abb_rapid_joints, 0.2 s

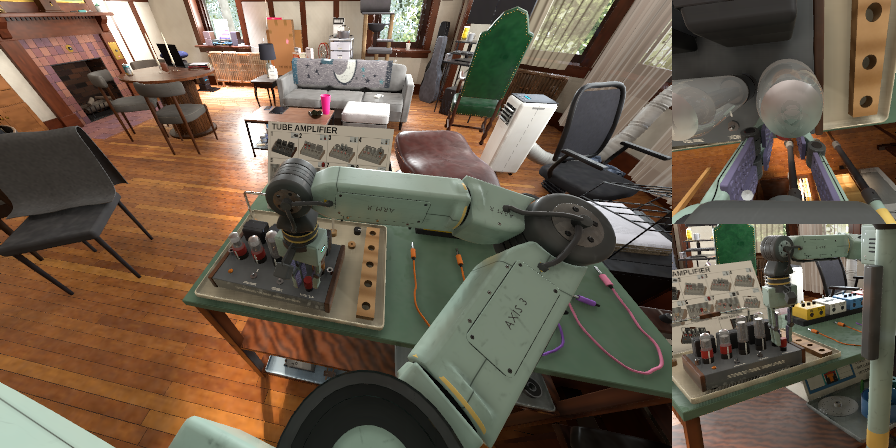R joints 36 103 -72 136 -68 93 -77, 482 178 97, 0 0 -100, -1 -100 0, 27. Torso joints 603. Base. Camera 234 26 537, 69 23 -69, 32 -95 0
MoveAbsJ [36.3,102.6,-71.8,136.1,-68.3,93.1,-76.8], vmax, fine, tool0;
g_MoveTo 27.3;
Set_torso [602.6];
Set_base [0.0,0.0,0.0];

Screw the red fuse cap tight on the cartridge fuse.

MoveAbsJ [34.9,98.6,-70.3,136.2,-69.8,97.0,-100.0], vmax, fine, tool0;
Set_base [-0.2,-0.1,0.0];
